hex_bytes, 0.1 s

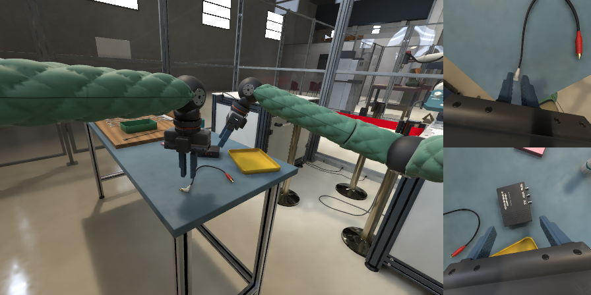R 14 256 726, -44 90 2, 4 0 100, 84. L -78 272 486, 0 100 0, 99 0 -17, 16. Camera 323, 2 37 93, 100 -5 0

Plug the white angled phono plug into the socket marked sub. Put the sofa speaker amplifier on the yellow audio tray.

7F98027FD7FF8008023C88018027FE800800802DB5
